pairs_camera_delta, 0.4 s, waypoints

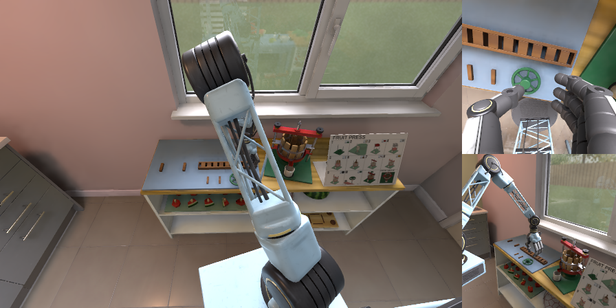R 73 53 1049, 1 69 72, 98 -13 12, 56, tips 0 -41 176, 30 38 178, 0 39 178, -30 38 178. Camera 918, 0 -69 -72

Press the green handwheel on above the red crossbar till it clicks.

position x=-35 y=+53 z=+14 rotation rx=-0.1 ry=-11.4 rz=-11.8 grip=-1 thumb thumb_x=+0 thumb_y=+0 thumb_z=+0 index index_x=+0 index_y=+0 index_z=+0 middle middle_x=+0 middle_y=+0 middle_z=+0 ring ring_x=+0 ring_y=+0 ring_z=+0
